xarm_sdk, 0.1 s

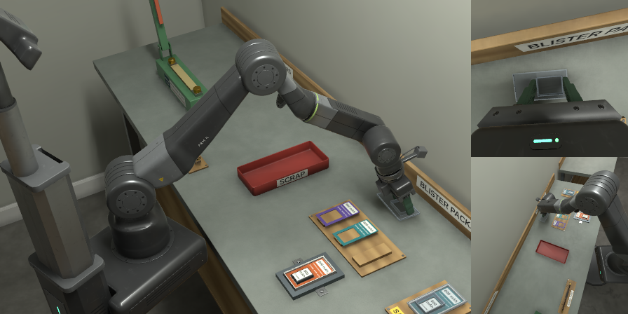R 586 -453 20, 29 -15 -94, -47 -88 0, 53. Camera -611 -1081 1202, 55 58 -60, 67 -74 -9
arm.set_servo_cartesian([586.2, -452.9, 20.4, -179.9, -19.3, -28.0])
arm.set_gripper_position(407)

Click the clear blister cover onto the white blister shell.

arm.set_servo_cartesian([585.7, -452.5, 24.1, -180.0, -19.4, -28.0])
arm.set_gripper_position(389)
